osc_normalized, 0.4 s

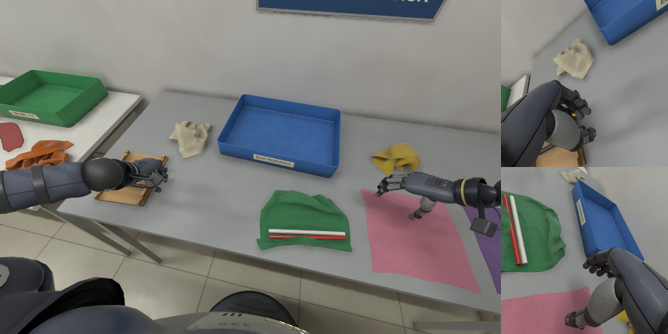R 458 -342 133, 5 6 -100, 60 80 8, 80, tips 15 0 124, 21 94 125, 4 94 125, -12 95 121, -28 95 107. L 423 358 98, 1 0 -100, -100 -6 -1, 21, tips 15 -29 124, 21 -65 126, 4 -65 126, -13 -65 121, -28 -67 109. Base. Head 10 52. Camera 124 13 642, 60 11 -79, 17 -98 0

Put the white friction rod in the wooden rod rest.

[0.000, 0.000, 0.000, 0.000, 0.000, 0.000, -0.67, 0.000, 0.000, 0.000, 0.000, 0.000, 0.000, 0.000, 0.000, 0.000, 0.000, 0.000, 0.000, 0.000, 0.000, 0.000, -0.021, -0.479, 0.001, 0.000, -0.001, 0.025, 0.56, 0.000, 0.000, 0.000, 0.000, 0.000, 0.000, 0.000, 0.000, 0.000, 0.000, 0.000, 0.000, 0.000, 0.000, 0.000, 0.000, 0.000, 0.000, 0.000, 0.000]
